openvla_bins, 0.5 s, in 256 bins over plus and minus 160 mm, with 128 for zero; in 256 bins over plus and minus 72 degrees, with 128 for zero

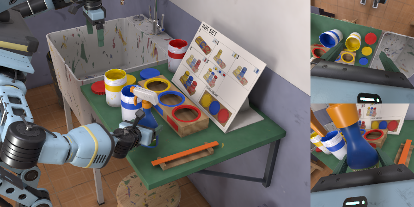R -24 74 1432, 40 -23 89, 90 26 -34, 79. L -231 -257 1583, 0 81 58, -45 -52 73, 110. Base. Camera 1854, 0 -81 -58

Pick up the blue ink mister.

127 91 102 128 128 128 161 128 128 128 128 128 128 255 128 128 128
